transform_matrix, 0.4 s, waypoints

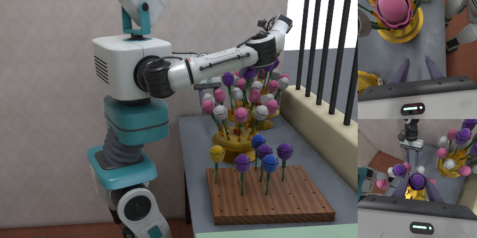R 551 -4 362, -10 58 -81, 98 -5 -17, 53. L 479 179 142, -11 -40 -91, -96 27 -1, 54. Base. Camera -320 -1118 704, 41 84 -36, 89 -45 -3
right matrix: 0.141 0.984 -0.105 0.551 0.811 -0.055 0.582 -0.004 0.567 -0.167 -0.807 0.362; gripper: 0.053
left matrix: -0.247 -0.963 -0.107 0.479 -0.874 0.270 -0.403 0.179 0.417 -0.006 -0.909 0.142; gripper: 0.054
base: 0.000 0.000 0.000

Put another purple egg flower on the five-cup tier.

right matrix: 0.143 0.984 -0.104 0.547 0.811 -0.056 0.582 -0.006 0.567 -0.168 -0.806 0.338; gripper: 0.049
left matrix: -0.247 -0.963 -0.107 0.479 -0.875 0.270 -0.403 0.179 0.417 -0.006 -0.909 0.142
